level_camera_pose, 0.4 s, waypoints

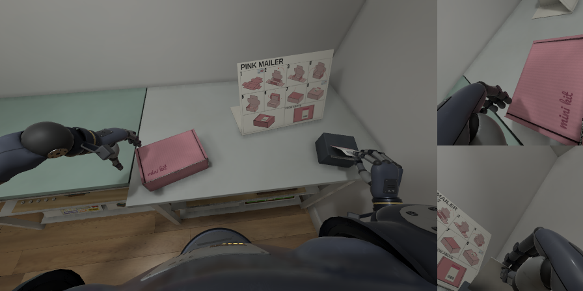R 447 461 266, 4 42 90, 2 -91 42, 0, tips 16 41 124, 21 52 125, 5 51 126, -12 49 121, -28 49 110. L -295 468 276, -1 100 -6, -29 -6 -96, 80, tips 15 1 124, 21 -94 125, 4 -94 126, -13 -95 122, -27 -93 108. Base. Head -9 56. Camera 1412, 0 83 55, 100 0 0
R612615317504542590502409542000t500500500i500500500m500500500r500500500l500500500 L426617319499600494471494404080t500500500i500500500m500500500r500500500l500500500 B500500500 E500500

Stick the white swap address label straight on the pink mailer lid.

R571611319487539591495408539000t501508497i500495498m500496498l500501500 Lr500499500l499498499 E501500
